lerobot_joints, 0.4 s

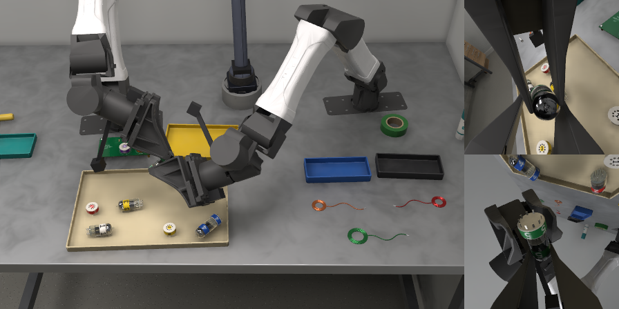R joints -3 -26 140 30 28 -82, 326 -183 139, 32 87 -38, -87 11 -48, 21. L joints 46 38 93 -7 47 106, 341 -199 112, -7 -91 -41, -62 36 -70, 39. Camera 1167 -111 955, -71 5 -70, 9 100 -2
{"right_j1.pos": -2.9, "right_j2.pos": -26.4, "right_j3.pos": 140.1, "right_j4.pos": 30.0, "right_j5.pos": 28.0, "right_j6.pos": -81.7, "right_grip.pos": 27, "left_j1.pos": 45.7, "left_j2.pos": 38.0, "left_j3.pos": 93.1, "left_j4.pos": -7.3, "left_j5.pos": 46.8, "left_j6.pos": 105.6, "left_grip.pos": 52}

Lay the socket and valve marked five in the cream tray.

{"right_j1.pos": -3.2, "right_j2.pos": -23.7, "right_j3.pos": 131.7, "right_j4.pos": 48.4, "right_j5.pos": 40.2, "right_j6.pos": -80.0, "right_grip.pos": 14, "left_j1.pos": 40.8, "left_j2.pos": 36.2, "left_j3.pos": 94.0, "left_j4.pos": 2.6, "left_j5.pos": 48.6, "left_j6.pos": 104.1, "left_grip.pos": 52}
